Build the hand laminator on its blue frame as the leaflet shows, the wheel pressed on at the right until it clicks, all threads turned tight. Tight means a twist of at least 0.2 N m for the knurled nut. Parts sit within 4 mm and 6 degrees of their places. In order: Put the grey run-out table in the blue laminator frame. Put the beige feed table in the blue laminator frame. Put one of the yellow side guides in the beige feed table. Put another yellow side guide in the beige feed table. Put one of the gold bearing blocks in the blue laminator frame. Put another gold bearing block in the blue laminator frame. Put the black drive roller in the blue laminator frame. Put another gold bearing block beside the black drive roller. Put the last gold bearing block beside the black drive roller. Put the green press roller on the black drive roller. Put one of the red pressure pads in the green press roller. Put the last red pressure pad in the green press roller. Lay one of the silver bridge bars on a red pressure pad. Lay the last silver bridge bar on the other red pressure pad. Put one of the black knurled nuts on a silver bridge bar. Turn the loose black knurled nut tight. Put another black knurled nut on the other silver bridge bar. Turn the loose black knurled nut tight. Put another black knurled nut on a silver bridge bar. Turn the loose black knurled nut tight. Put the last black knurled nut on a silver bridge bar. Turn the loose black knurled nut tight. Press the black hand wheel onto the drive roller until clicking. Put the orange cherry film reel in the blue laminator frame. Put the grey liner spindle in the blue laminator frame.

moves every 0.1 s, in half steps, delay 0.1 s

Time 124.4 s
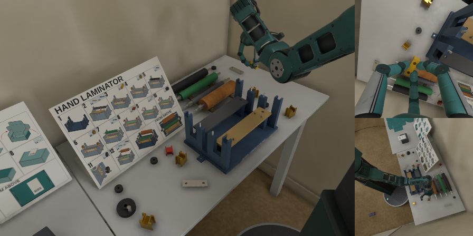C541 R567626467505600502419505442014t500481653i512507651m488507651e572588393

Ri499493498m502492497 B437500500
Ri499493498m502492498 B441500499
Ri499493498m502492498 B448500499
Ri499493498m502492498 B455500499
Ri499493498m503492497 B464500500
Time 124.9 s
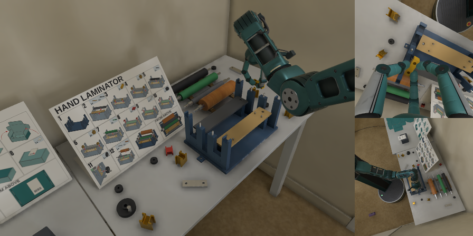C541 R564625435505600502418506442015t500481653i512507651m488507651e569588364

R501502504i499493498m503492497 B473500500
Ri499493498m503492497 B483500500
Ri499493498m503492497
Ri499493498m503492497
Ri499493498m503492497
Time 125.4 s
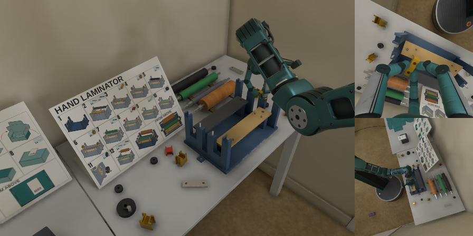C541 R563625425505600502419506442014t500481653i512507651m488507651e569588355

Ri499493498m503492497
Ri499493498m503492497
Ri499493498m503492497
Ri499493498m503492497
Ri499493498m503492497
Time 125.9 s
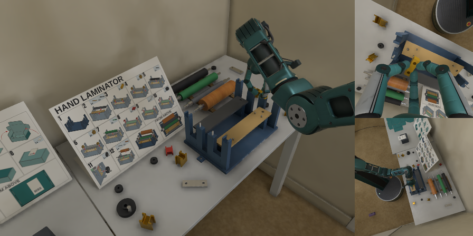C541 R563626425505600502418505442014t500481653i512507651m488507651e569588356

Ri499493498m503492497
Ri499493498m503492497
R500504498i499493498m503492497
R501532494502494500500i499493498m503492497
R502564489502486500500i499493498m503492497
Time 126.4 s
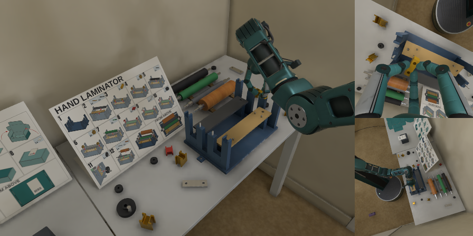C541 R563627426505600502419506442014t500481653i512507651m488507651e569590354

R502574489502484502500i499493498m503492497
R501566492504488501500i499493498m503492497
R501540494i499493498m503492497
R500514498502498500500i499493498m503492497
Ri499493498m503492497
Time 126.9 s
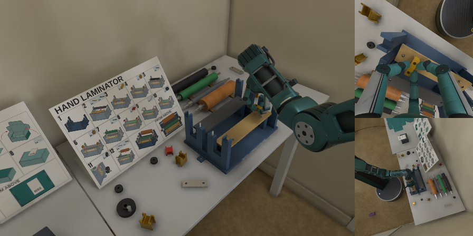C541 R564642423505600505425507435014t500481653i512507650m488507651e571595348

Ri499493498m503492497
R502502500i499493498m503492497
R502512500500498500500i499493498m503492497
R502524500i499493498m503492497
R500526500i499493498m503492497
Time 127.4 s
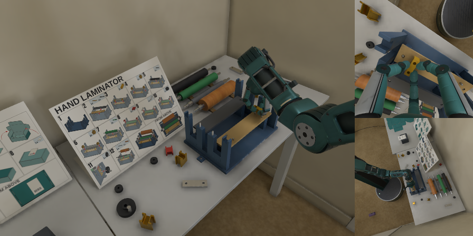C541 R564644424505600505426507433014t500481653i512507650m488507651e572595348

R500522500i499493498m503492497
Ri499493499m503492498
Ri499493499m503492498
R500502498i499493499m503492498
Ri499493498m503492497
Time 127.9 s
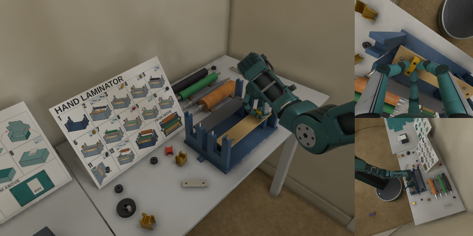C541 R564647424505600505426507434014t500481653i512507651m488507651e572595348

Rt500510496i499495499m503495498
Rt500503499i500498500m501498500
Rt500499500i501500500m499500500
Rt500499500i501501500m499501500
Rt500499500i502501500m498501500
Rt500498499i503502500m497502500
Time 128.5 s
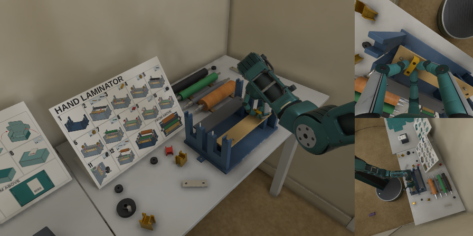C541 R564647423505600505426507434017t500479653i513507651m487507651e572595348

Rt500495499i506504500m492504500
Rt500493499i508505501m491505500
Rt500496500m493504501
Rt500499500
R500494500i502501501m498501501
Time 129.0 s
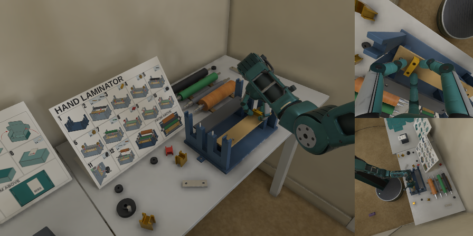C541 R564647423505600505426507434034t500473652i521512652m479512652e572595347

R495470497498498498500
R486448488498494498500
R459444460497482496500
R432454428495470495500
R417460412493462495500
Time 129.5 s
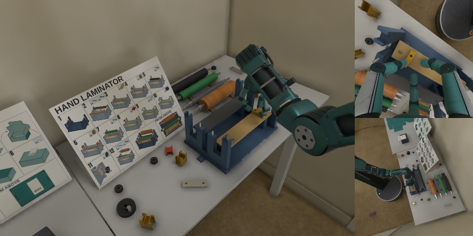C541 R558637418506600504432507427036t500473652i522513652m478513652e569597343

R414464406493460495500
R414466406493460495500
R416470406493460497500
R416478406494460499500
R418488406496458499500
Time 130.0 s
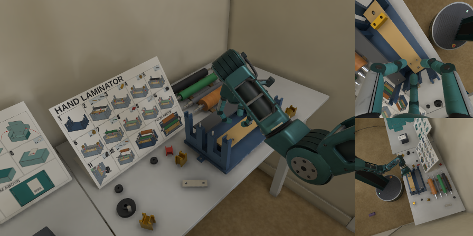C541 R535628393509600502463506407036t500473652i522513652m478513652e562601330

R420502405496458499500
R423512407494460501500
R423524407494460503500
R423536407496458503500
R424546405494458501500
